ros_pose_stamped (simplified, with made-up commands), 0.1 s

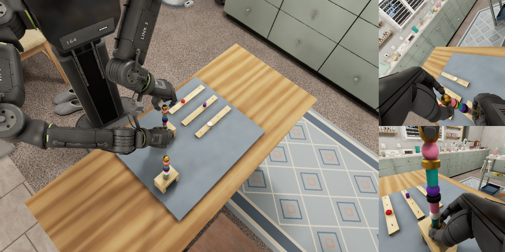R 507 51 86, -42 50 -76, 75 66 2, 8, tips 17 23 104, 14 49 104, 5 38 52, -8 36 47, -18 35 43. L 500 55 229, 0 0 -100, -28 -96 0, 15, tips 13 -20 105, 13 -59 105, 5 -36 62, -8 -33 56, -18 -33 50. Base. Camera 873 -192 892, -36 35 -87, 61 79 7
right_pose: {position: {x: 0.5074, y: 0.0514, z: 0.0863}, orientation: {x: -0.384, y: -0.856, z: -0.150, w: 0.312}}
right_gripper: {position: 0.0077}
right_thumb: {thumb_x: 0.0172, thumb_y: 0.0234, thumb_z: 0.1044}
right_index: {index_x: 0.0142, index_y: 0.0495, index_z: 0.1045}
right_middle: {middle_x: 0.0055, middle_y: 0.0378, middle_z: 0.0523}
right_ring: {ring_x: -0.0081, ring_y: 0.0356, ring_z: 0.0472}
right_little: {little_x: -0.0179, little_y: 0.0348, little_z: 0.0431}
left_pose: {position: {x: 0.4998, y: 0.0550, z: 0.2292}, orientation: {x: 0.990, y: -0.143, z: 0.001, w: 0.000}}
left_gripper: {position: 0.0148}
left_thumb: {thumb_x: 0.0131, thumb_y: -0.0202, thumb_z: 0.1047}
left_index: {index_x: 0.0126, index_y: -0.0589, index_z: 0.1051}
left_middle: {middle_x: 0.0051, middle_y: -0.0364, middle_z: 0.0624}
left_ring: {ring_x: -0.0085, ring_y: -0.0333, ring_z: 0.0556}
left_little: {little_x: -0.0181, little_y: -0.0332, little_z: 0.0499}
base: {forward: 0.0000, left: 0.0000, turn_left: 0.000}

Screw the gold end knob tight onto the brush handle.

right_pose: {position: {x: 0.5058, y: 0.0514, z: 0.0786}, orientation: {x: -0.385, y: -0.856, z: -0.144, w: 0.312}}
right_gripper: {position: 0.0000}
right_thumb: {thumb_x: 0.0139, thumb_y: 0.0378, thumb_z: 0.1000}
right_index: {index_x: 0.0155, index_y: 0.0373, index_z: 0.0999}
right_middle: {middle_x: 0.0055, middle_y: 0.0379, middle_z: 0.0523}
right_ring: {ring_x: -0.0082, ring_y: 0.0357, ring_z: 0.0470}
right_little: {little_x: -0.0170, little_y: 0.0340, little_z: 0.0436}
left_pose: {position: {x: 0.5002, y: 0.0550, z: 0.2287}, orientation: {x: 0.990, y: -0.144, z: 0.000, w: 0.001}}
left_gripper: {position: 0.0150}
left_thumb: {thumb_x: 0.0132, thumb_y: -0.0201, thumb_z: 0.1047}
left_index: {index_x: 0.0125, index_y: -0.0588, index_z: 0.1046}
left_middle: {middle_x: 0.0047, middle_y: -0.0369, middle_z: 0.0620}
left_little: {little_x: -0.0179, little_y: -0.0332, little_z: 0.0501}
base: {forward: 0.0000, left: -0.0001, turn_left: 0.000}
